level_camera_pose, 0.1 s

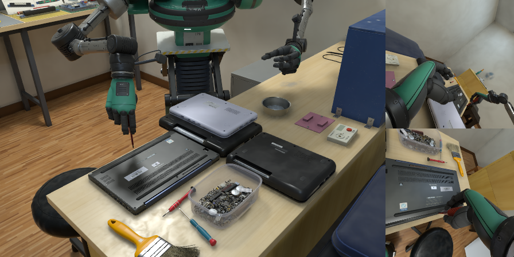R -186 487 830, -9 98 17, 8 18 -98, 9, tips 16 33 124, 24 59 125, 5 56 125, -10 43 56, -22 42 51. L 239 377 1042, -89 2 -46, -46 3 89, 42, tips 15 -18 124, 23 -75 126, 6 -75 125, -10 -40 66, -21 -39 60. Base. Camera 584, -1 51 86, 100 2 0
R454622457491598517508518402009t500500500i500500500m500500500r500500500l500500500 L560594510411502454454503589042t500500500i500500500m500500500r500500500l500500500 B500500500

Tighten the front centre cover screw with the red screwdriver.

R454622457486598512551518416001t502516495i498490497m500497499
